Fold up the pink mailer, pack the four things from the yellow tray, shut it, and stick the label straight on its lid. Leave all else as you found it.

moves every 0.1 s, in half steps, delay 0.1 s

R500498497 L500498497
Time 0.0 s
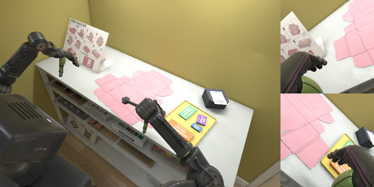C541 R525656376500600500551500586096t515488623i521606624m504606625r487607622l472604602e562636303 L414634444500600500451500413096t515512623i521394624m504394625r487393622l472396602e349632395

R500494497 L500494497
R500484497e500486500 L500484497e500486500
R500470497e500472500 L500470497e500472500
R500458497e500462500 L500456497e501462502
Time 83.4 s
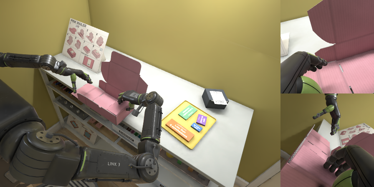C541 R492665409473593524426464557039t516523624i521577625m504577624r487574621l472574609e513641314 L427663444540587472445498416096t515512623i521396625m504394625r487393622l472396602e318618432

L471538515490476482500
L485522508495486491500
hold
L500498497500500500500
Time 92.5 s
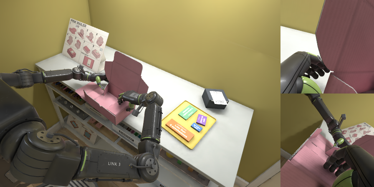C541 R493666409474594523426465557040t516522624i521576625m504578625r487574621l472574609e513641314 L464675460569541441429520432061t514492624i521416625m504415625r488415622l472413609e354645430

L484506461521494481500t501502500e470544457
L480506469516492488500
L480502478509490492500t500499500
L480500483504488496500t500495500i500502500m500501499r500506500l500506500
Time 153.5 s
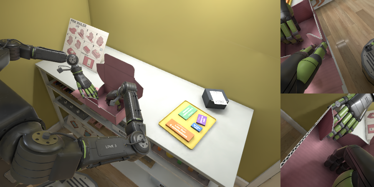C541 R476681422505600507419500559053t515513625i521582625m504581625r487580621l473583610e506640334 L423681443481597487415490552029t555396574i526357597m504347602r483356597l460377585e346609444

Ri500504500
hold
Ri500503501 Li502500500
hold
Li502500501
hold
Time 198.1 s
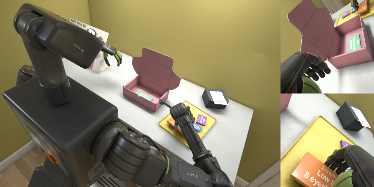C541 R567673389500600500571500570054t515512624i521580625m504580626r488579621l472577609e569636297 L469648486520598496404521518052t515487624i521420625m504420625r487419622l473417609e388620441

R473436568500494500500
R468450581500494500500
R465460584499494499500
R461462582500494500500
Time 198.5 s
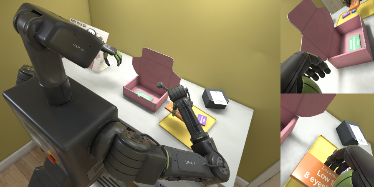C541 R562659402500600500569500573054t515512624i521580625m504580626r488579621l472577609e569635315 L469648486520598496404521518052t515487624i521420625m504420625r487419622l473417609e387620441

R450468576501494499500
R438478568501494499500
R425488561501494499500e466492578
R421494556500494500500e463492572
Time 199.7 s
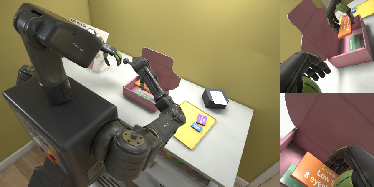C541 R521657447500600499559501581054t515512624i521580625m504580626r488579621l472577609e542631362 L469648486520598496404521518052t515487624i521420625m504420625r487419622l473417609e387620441

hold
hold
hold
hold
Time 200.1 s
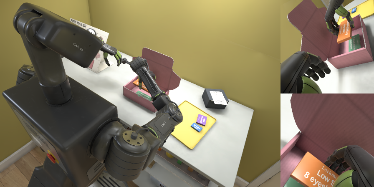C541 R520658448500600500559500581054t515512624i521580625m504580626r488579621l472577609e541631363 L469648486520598496404521518052t515487624i521420625m504420625r487419622l473417609e387620441

R501498499
R503498500
hold
hold
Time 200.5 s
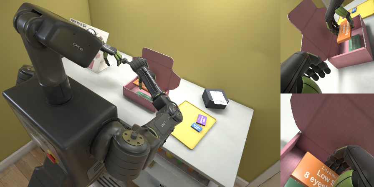C541 R520658449500600500559500581054t515512624i521580625m504580626r488579621l472577609e541631363 L469648486520598496404521518052t515487624i521420625m504420625r487419622l473417609e387620441

hold
R499520496
R500546497
R502558496e496522490
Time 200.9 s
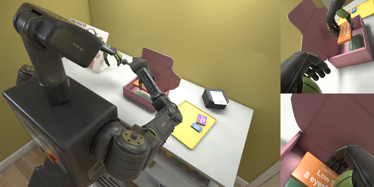C541 R520661449500600500559500581054t515512624i521580625m504580626r488579621l472577609e541632363 L469648486520598496404521518052t515487624i521420625m504420625r487419622l473417609e387620441

R500556497e495520491
R500556497e493520493
R500552497
R500538497
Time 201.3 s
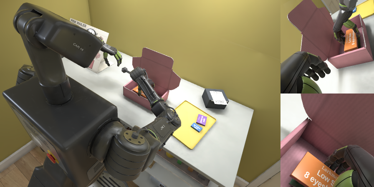C541 R520674449500600500559500581054t515512624i521580625m504580626r488579621l472577609e540637360 L469648486520598496404521518052t515487624i521420625m504420625r487419622l473417609e387620441

R500524497t499509499i500495500m500497499r500499500
R500510497t500503500i500498500m500499500
Rt500499500i500501500m500501500r500501500l500501500
Rt500497500i500503500m500504500r500504500l500504500
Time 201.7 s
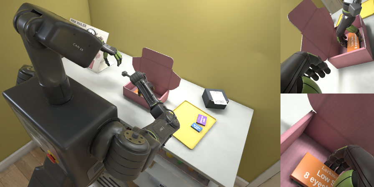C541 R520679449500600500559500581055t515511624i521580626m504580626r488579622l472577609e539639359 L469648486520598496404521518052t515487624i521420625m504420625r487419622l473417609e387620441

Rt500496500i500505500m500505500r500506500l500505500
Rt500494500i500507500m500507500r500508500l500511500
Rt500497500i500504500r500505500
Rm500502500l500505499
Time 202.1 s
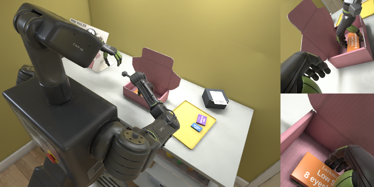C541 R520679449500600500559500581067t515505625i521587626m504587626r488587622l472588610e539639359 L469648486520598496404521518052t515487624i521420625m504420625r487419622l473417609e387620441

hold
Rt500501500
hold
hold
R500454497
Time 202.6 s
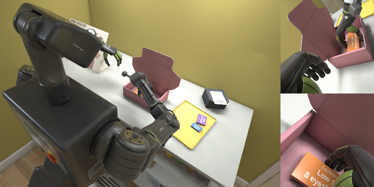C541 R520679449500600500559500581067t514506624i521587626m504588626r488588622l473586610e539639359 L469648486520598496404521518052t515487624i521420625m504420625r487419622l473417609e387620441

R502410496
R506394489500496500500
R511406476500490500500
R526430457500478500500e549474477
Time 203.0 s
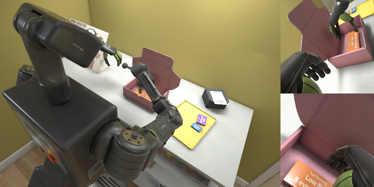C541 R521662448500600500557500582067t514506624i521587626m504588626r488588622l473586610e541634361 L469648486520598496404521518052t515487624i521420625m504420625r487419622l473417609e387620441

R539454442500468500500
R552474436500464500500
R559484437500464500500
R566492445499464501500
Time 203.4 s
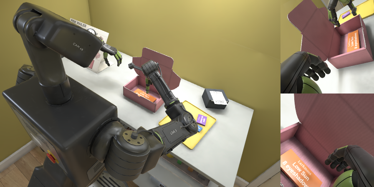C541 R530654436500600501537499593067t514506624i521587626m504588626r488588622l473586610e553631352 L469648486520598496404521518052t515487624i521420625m504420625r487419622l473417609e387620441

R570496446499462501500
R571498448500462500500
R574498448500464500500
R574500448500464500500
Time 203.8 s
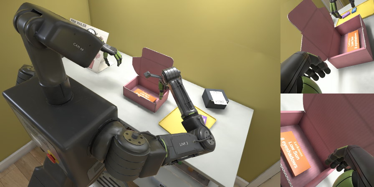C541 R544653425500600500510500600067t514506624i521587626m504588626r488588622l473586610e565631335 L469648486520598496404521518052t515487624i521420625m504420625r487419622l473417609e387620441

R573500449500464500500
R570506449500464500500
R570510449500462500500
R569514450500462500500
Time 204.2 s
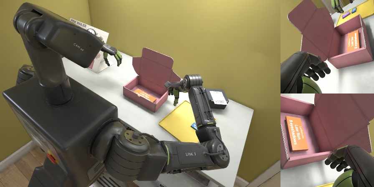C541 R560654414500600500483500599067t514506624i521587626m504588626r488588622l473586610e571629321 L469648486520598496404521518052t515487624i521420625m504420625r487419622l473417609e387620441

R567516452500464500500
R569518450500464500500
R569518450501462499500
R567518452501462499500
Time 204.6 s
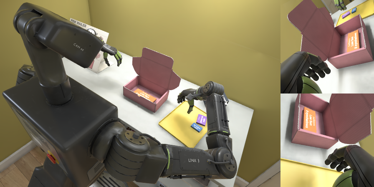C541 R574658404500600500457500590067t514506624i521587626m504588626r488588622l473586610e573628313 L469648486520598496404521518052t515487624i521420625m504420625r487419622l473417609e387620441

R567518452500462500500
R570518452499462499500
R564516454500464497500
R538510470500478497500
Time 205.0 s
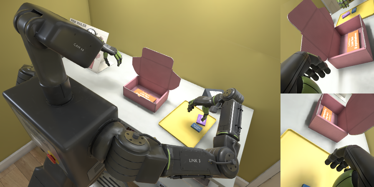C541 R589662394500600500434500575067t514506624i521587626m504588626r488588622l473586610e573626313 L469648486520598496404521518052t515487624i521420625m504420625r487419622l473417609e387620441

R512502489
hold
R499498499500500500500
R499498499
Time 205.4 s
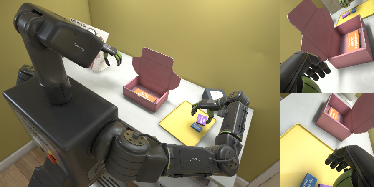C541 R592663392500600500429500571067t514506624i521587626m504588626r488588622l473586610e574625315 L469648486520598496404521518052t515487624i521420625m504420625r487419622l473417609e387620441

hold
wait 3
R496498498
hold
hold
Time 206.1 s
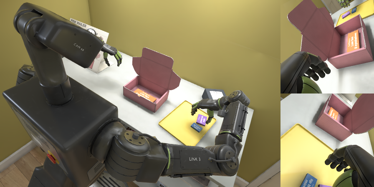C541 R592663392500600500429500571067t514506624i521587626m504588626r488588622l473586610e574625315 L469648486520598496404521518052t515487624i521420625m504420625r487419622l473417609e387620441

hold
R495524494e500504494
R490552493
R489566491500502500500
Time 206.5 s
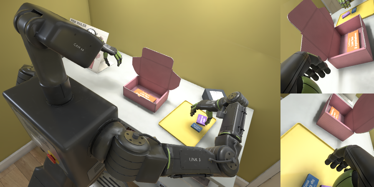C541 R591667391500600500429500571067t514506624i521587626m504588626r488588622l473586610e574626314 L469648486520598496404521518052t515487624i521420625m504420625r487419622l473417609e387620441

R492562494
R496544496
R499524499
R499512499
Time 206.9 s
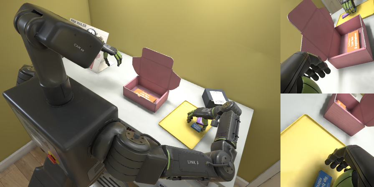C541 R590678391500600500430500571067t514506624i521587626m504588626r488588622l473586610e572631312 L469648486520598496404521518052t515487624i521420625m504420625r487419622l473417609e387620441

R499510499
R499508499
R497506500
hold
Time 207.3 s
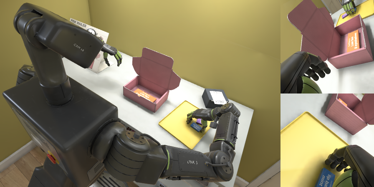C541 R590681391500600500430500571067t514506624i521587626m504587625r488588622l473586610e571632313 L469648486520598496404521518052t515487624i521420625m504420625r487419622l473417609e387620441

R499502499
Rt501500500m500501500
hold
Rt501505500i500496500m500495500r500495500l499499499
R500502497l499499499
R502502496i500496500r500495500l499501499
Rt500505500i500495500m500495500r500495500l499503498
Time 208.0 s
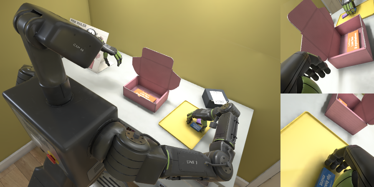C541 R590681391500600500430500571063t515507624i521585626m504584625r488584622l473583611e571632313 L469648486520598496404521518052t515487624i521420625m504420625r487419622l473417609e387620441

Rt500505500m500495500r500495500l499503498
Rt500505500i500495500m500495500r500495500l499503498
Rt500505500i500495500m500495500r500495500l499508498
Rt500501500i500495500m499500500r500495500
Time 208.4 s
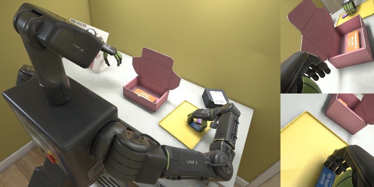C541 R590681391500600500430500571055t515510624i521581626m504579625r488578622l473582611e571632313 L469648486520598496404521518052t515487624i521420625m504420625r487419622l473417609e387620441

Ri500495500m500501500r500495500
Ri500495500m500501500r500501500
R500502494t500501500i500494500r500501500
Rt500502500i500499500r500499500
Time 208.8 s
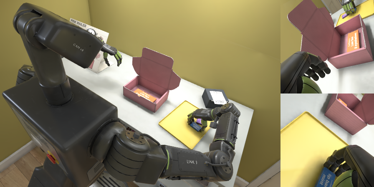C541 R590681391500600500430500571054t515509624i521578626m504578625r488575622l472590609e571632313 L469648486520598496404521518052t515487624i521420625m504420625r487419622l473417609e387620441

Rt500507500i500497499m500498500r500499500
Rt500511499i500495499m500497499r500498500
Rt501513499i500493499
Rr500498499
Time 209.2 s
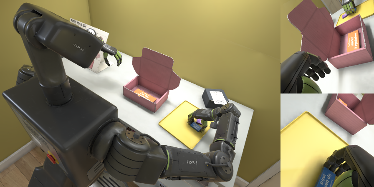C541 R591681390500600500430500571052t515511624i521577625m504577625r487575622l472590609e571632313 L469648486520598496404521518052t515487624i521420625m504420625r487419622l473417609e387620441

R499494499t501513499i500492499m500497500r500497499
R497456500
R494416503500502500500r500498500
R478410512500512500500
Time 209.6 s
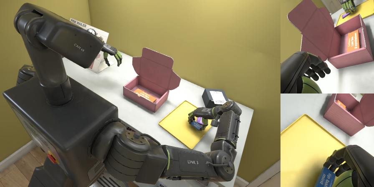C541 R590675391500600500430500571051t515512624i522577625m504577625r487574621l472590609e572631312 L469648486520598496404521518052t515487624i521420625m504420625r487419622l473417609e387620441

R461432525500524500500
R448456538500532500500
R442468543500538500500
R437476544501540501500e500500500
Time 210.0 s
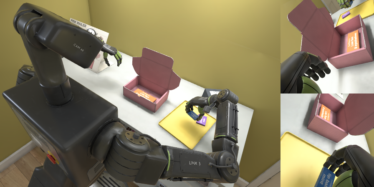C541 R582662397501600500444501583051t515512624i522577625m504577625r487574622l472590609e573628310 L469648486520598496404521518052t515487624i521420625m504420625r487419622l473417609e387620441

R437476544501538501500
R439474543501538501500
R437474544500538500500
R439476546500540500500
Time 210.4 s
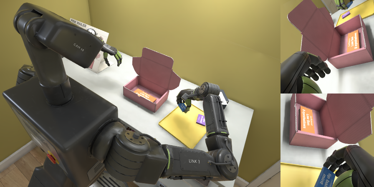C541 R569657407500600500470500595051t515512624i522577625m504577625r487574622l472590609e573628312 L469648486520598496404521518052t515487624i521420625m504420625r487419622l473417609e387620441

R439476546501540501500
R436482543501538501500
R433486543500538500500
R432492544499538501500
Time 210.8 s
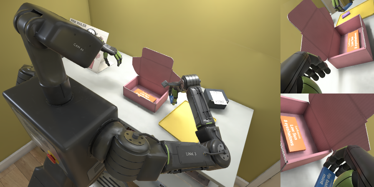C541 R556654417501600500498500600051t515512624i522577625m504577625r487574622l472590609e571628321 L469648486520598496404521518052t515487624i521420625m504420625r487419622l473417609e387620441

R430496545500538500500
R430498545500540500500
R432500547501540501500
R441506549500538500500
